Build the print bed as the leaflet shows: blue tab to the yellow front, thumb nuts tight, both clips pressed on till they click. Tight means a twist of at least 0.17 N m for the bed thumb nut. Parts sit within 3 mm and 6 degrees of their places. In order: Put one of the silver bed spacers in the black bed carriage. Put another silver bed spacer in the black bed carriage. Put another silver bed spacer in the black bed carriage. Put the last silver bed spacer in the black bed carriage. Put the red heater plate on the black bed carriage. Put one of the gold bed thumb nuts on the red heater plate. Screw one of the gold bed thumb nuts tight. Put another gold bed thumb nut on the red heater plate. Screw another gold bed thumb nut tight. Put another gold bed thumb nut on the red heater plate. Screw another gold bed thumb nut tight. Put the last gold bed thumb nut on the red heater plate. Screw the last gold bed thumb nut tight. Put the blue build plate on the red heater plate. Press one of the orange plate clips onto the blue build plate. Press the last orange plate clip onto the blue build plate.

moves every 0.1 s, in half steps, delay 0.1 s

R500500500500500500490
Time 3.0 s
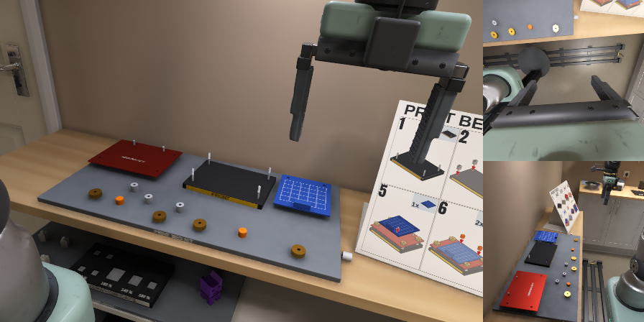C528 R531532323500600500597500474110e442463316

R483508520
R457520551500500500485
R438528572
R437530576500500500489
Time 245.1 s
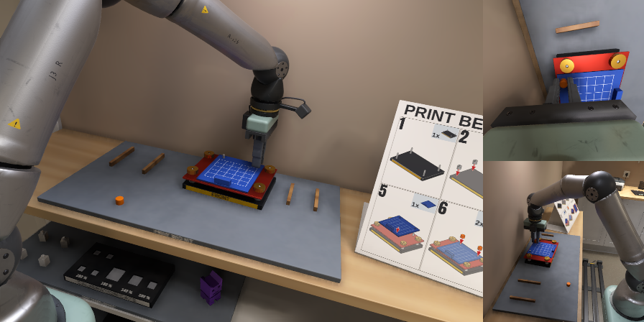C528 R517589416500600499467499406015e451495367

R504504502
R504504502
R506504500
R507504499
R507506496
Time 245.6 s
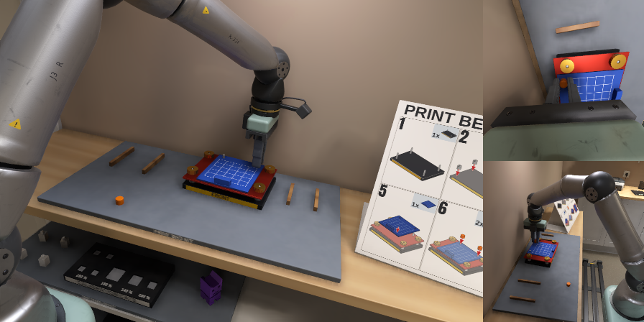C528 R517589416499600499467499406015e451496367

R506504495500500497500
R505504496
R502504496
R500506497
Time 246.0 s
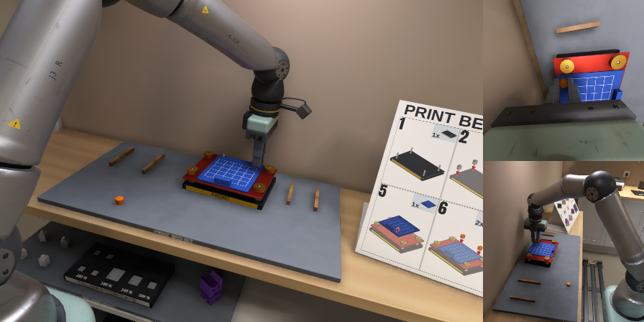C528 R517589416500600500467500405015e451495366

hold
R499504498
R497506500
hold
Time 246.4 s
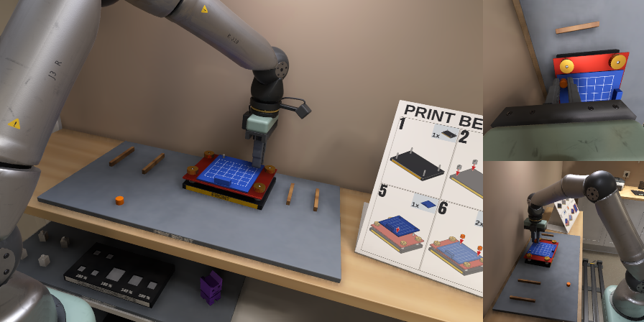C528 R517589416500600500467500406015e450495366

R497506497
R496506498
R494506500
hold
R492506499
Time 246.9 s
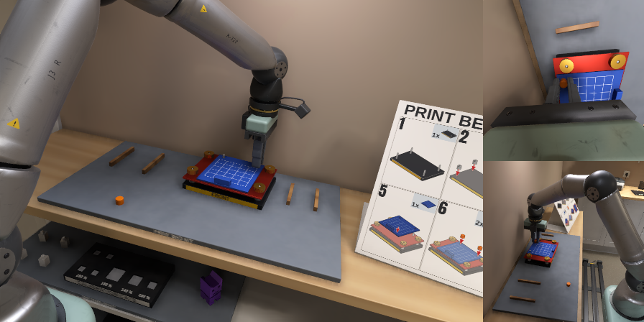C528 R517589416501600500467500406015e450495366

R491506502
R490506504
hold
R493506504
R495506504
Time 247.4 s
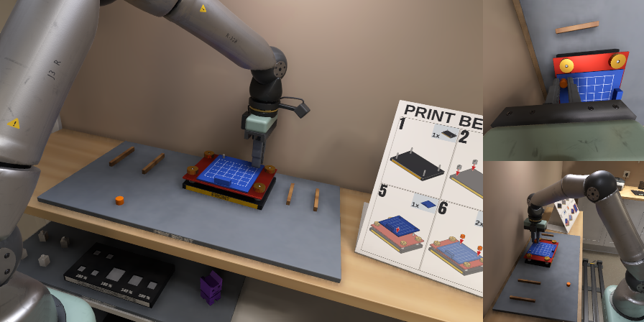C528 R517589416501600500467500406015e450495367

R498506501
R500506500
R502506499
hold
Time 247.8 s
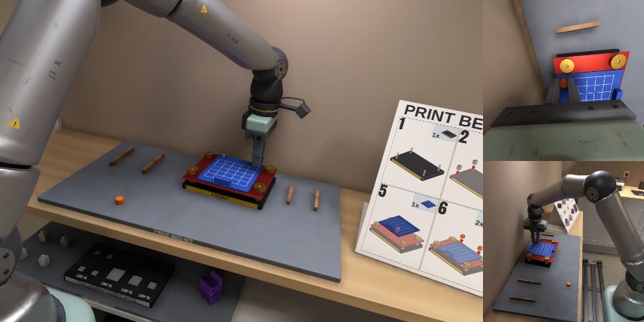C528 R517589416500600500467500406015e450495367

hold
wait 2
R501504502
R504504502
R504506502
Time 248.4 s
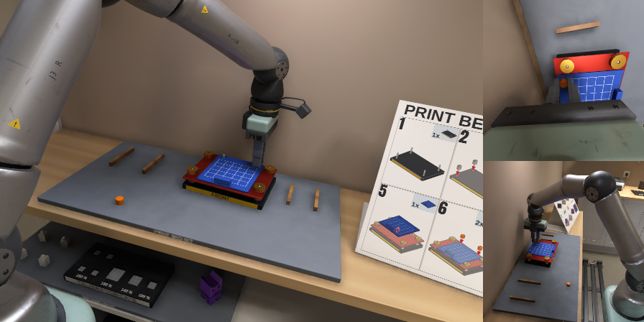C528 R517589416500600499467499406015e451495367

hold
R506506500
R506504500
R507504502
R508504501502504499500
R501500502500500500500
hold
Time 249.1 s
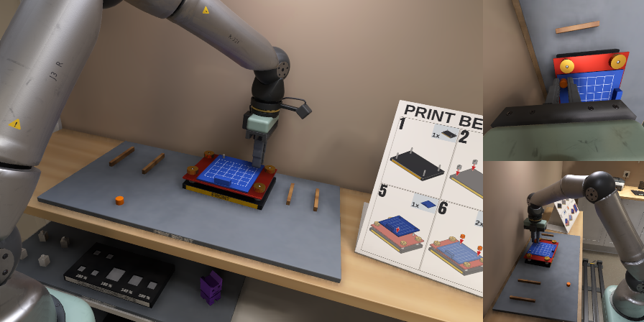C528 R517589416499600500466500406015e451496367

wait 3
R501506502
R501508502
R501512502
R501514502
R501516502
R500518500
